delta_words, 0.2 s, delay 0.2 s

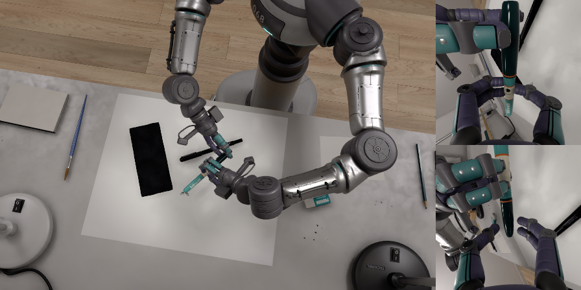R 19 796 248, 54 61 -58, -41 79 45, 22, tips 0 -17 96, 8 16 97, -8 16 97. L -24 802 211, -68 58 46, 35 80 -49, 6, tips 0 10 84, 8 -8 85, -8 -7 85. Camera 1624, 0 95 32, 100 0 0

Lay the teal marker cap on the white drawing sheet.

R left 14 near 9 tipaway 0 close 1t500500500i500500500m500500500 L right 0 tipaway 0 close 6t500485488i500516488m500514492
